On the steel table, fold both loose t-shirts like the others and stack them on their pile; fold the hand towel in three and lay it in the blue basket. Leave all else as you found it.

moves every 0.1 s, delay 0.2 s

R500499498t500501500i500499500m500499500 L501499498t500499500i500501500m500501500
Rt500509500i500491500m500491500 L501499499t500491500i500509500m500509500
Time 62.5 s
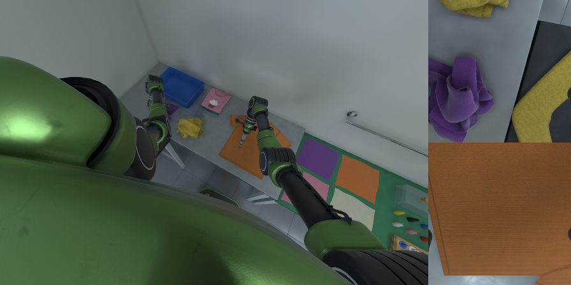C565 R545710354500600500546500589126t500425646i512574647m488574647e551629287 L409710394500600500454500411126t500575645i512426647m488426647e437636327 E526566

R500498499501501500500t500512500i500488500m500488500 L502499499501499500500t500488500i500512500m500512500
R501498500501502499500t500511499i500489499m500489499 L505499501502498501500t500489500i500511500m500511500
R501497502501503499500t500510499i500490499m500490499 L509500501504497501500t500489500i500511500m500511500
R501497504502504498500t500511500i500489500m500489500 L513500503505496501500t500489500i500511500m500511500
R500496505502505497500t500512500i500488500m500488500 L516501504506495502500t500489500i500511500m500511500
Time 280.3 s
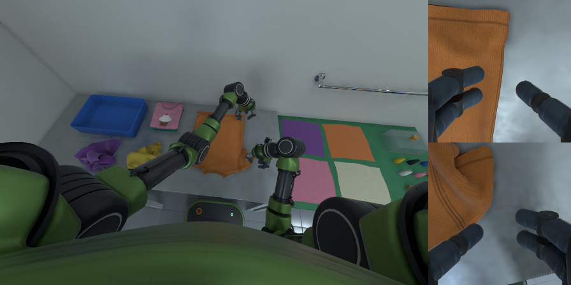C561 R548676315500600500593500462030t500476645i512523646m488523647e548657233 L543680389510599509599491487030t500524645i512477647m488477647e476628314 E505562

B512502498
hold
hold
hold
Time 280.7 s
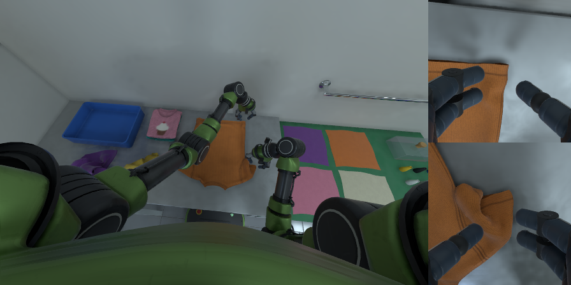C562 R548677312500600499593499463030t500476645i512523646m488523647e548656226 L543682386510599507599491487030t500524645i512477647m488477647e476627308 E505562

hold
hold
hold
hold
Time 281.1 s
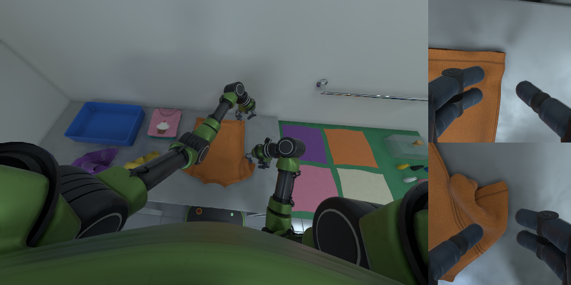C561 R548676314500600500593500462030t500476645i512523646m488523647e548657231 L543681388510599508599491487030t500524645i512477647m488477647e476627313 E505562

hold
hold
hold
hold
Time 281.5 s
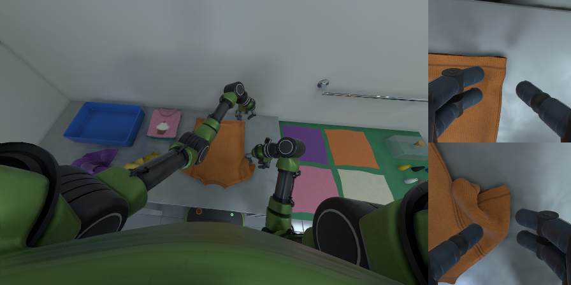C561 R548676313500600500593500463030t500476645i512523646m488523647e548656230 L543681388510599507599491487030t500524645i512477647m488477647e476628311 E505562

R499502500t500503500i500496500m500496500 L499501500
R500505500t500502500i500499500m500498500 L499503499500500501500
R500510500500501500500t500507499i500495499m500494499 L498507498500500502500
R501515501500502500500t500501500i500499500m500499500 L498510497500500503500
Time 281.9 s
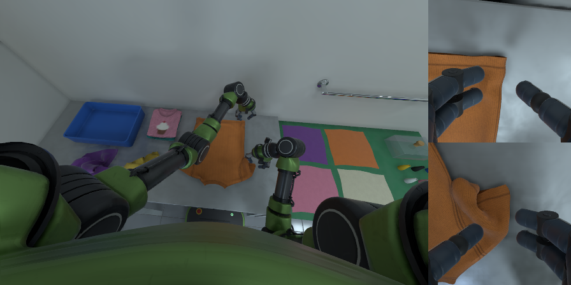C561 R548676314500600500593500462029t500476645i512522646m488523647e548656230 L543681388510599507599491487030t500524645i512477647m488477647e476627311 E505562

R501520502500503500500t500505499i500495499m500495499 L497514498500500503500
R501522503t500499501i500501501m500501501 L497515498500500504500
R501523504501503500500i500500501 L496517499500499504500
R501523504501503500500i500501501 L496516498500499504500
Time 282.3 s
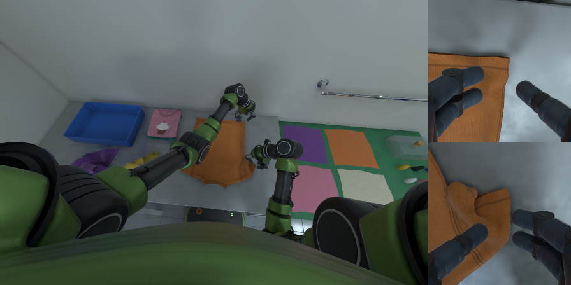C561 R548682314500600499592500460020t500481644i512518646m488518646e547656228 L543685387506600507599495487030t500524645i512477647m488477647e477627312 E505562

R501523503 L496516498500499504500
R500521502500502500500 L497514498500500503500
R500516502 L498510499500500503500
R500510501500502500500 L499506499
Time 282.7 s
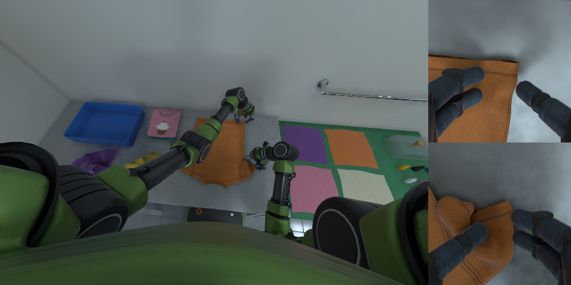C561 R549689316500600500591500458023t500480646i512519647m488520647e547656227 L542691387502600507599499488030t500524645i512477647m488477647e477626312 E505562

R500505500 L499503499
hold
hold
R499502500500500499500t500503501i500495500m500495500 L498502499t500496500i500505499m500504500
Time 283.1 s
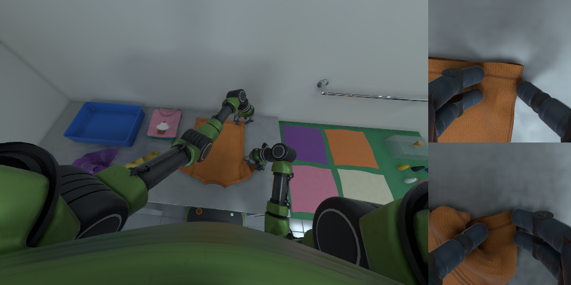C561 R549693317500600500590500456022t500480645i512519647m488520647e547656227 L541693387499600507599502488030t500524645i512477647m488477647e478625313 E505562

Rt500504501i500494500m500494500 L497502499t500495500i500506499
R498502500t500504500m500494499 L496502499t500495500i500506500m500504500
Rt500505500i500494500m500494500 L496502499t500495500i500505500m500504500
R498502500t500505500i500494500m500494500 L495501499t500495500i500505500
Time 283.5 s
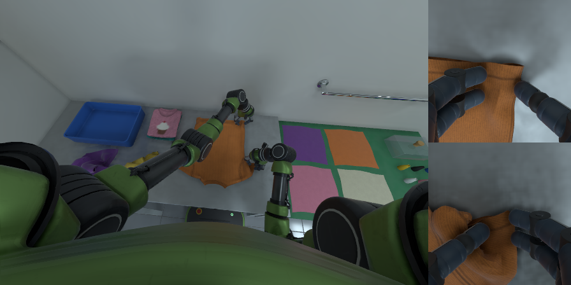C561 R549693317500600500590500456016t500483645i512516647m488516647e547656227 L541693388499600507599502488024t500521645i512481646m488480646e479624313 E505562

R498502500i500494500m500495500 L495501499t500495500i500505500m500503501
R498502500t500504501i500494500m500494500 L495501499t500495500i500505500m500503501
R498502499t500503501i500494500m500494500 L495501499t500495500i500505500m500503501
R498502499t500504500i500493499m500494499 L495501499t500495500i500505500m500503501
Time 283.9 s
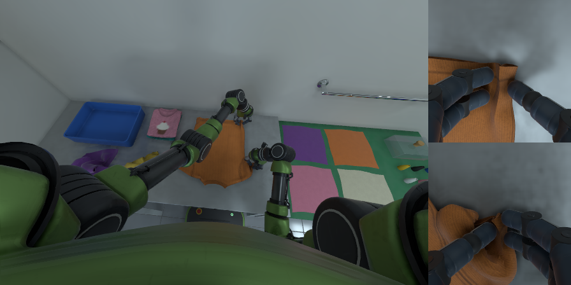C561 R548693317500600500590500456003t500489645i512509647m488509647e547656227 L540693388499600507599502488011t500515645i512487647m488485646e477625313 E505562

R498502499t500499500i500492499m500492499 L496501499t500495500i500505500m500503501
Rt500504498i500494497m500494497 Lt500495500i500505500m500504501
Rt500510496i500490495m500490496 L498502499t500495500i500505500m500504501
Rt500516493i500486493m500487493 Lt500494499i500506499m500505500
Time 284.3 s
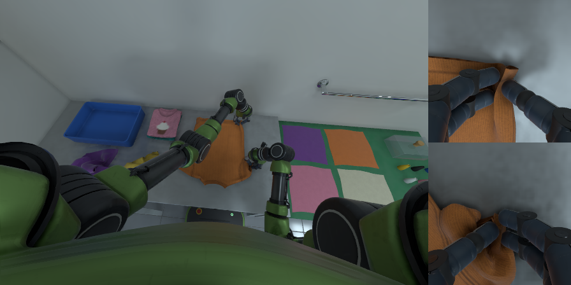C561 R548693318500600500590500456000t500489646i512507648m488506648e547656227 L539693388499600507599502488001t500509646i512492647m488490646e477626313 E505562

Rt500517492m500486493 Lt500498499i500507499m500505500
Lt500495498i500504498m500502499
R500502499m500487494 Lt500488495i500509496m500506497
Rt500515493i500487494 Lt500483492i500512494m500510495
